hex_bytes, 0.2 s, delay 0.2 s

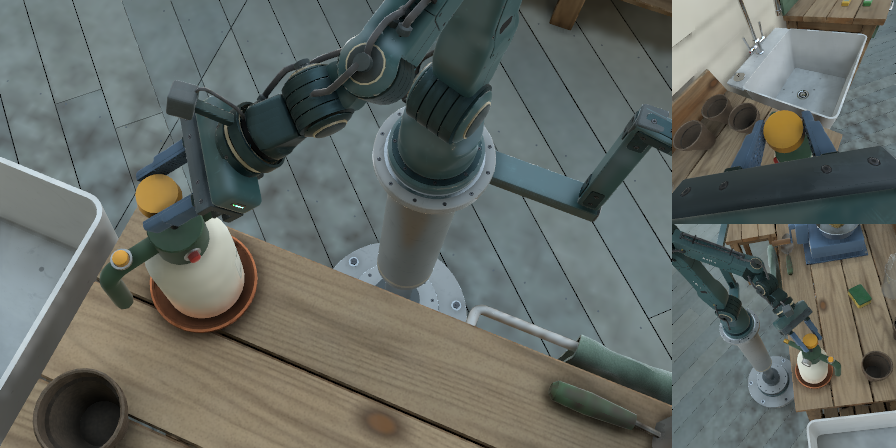R -190 702 312, -79 58 -18, -22 0 97, 47. Camera 1003, 0 93 37, 100 0 0

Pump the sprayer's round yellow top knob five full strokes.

74580688B800800800AA0
